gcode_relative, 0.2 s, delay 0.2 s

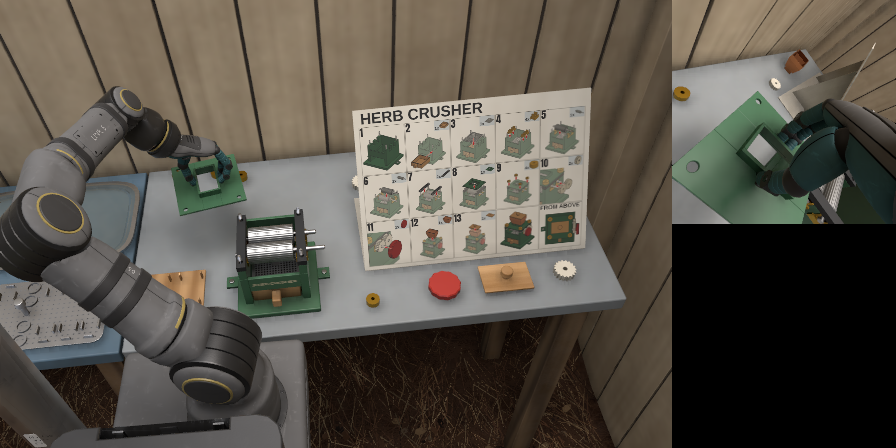R 467 57 167, 1 1 -100, 24 -97 -1, 35, tips 14 15 105, 17 62 105, 3 62 106. Base. Camera -371 -164 956, 66 0 -75, -6 -100 -5

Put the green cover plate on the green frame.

G91 G1 X-28.6 Y-27.6 Z-0.3 A0.0 B0.0 C-19.8 S19.9
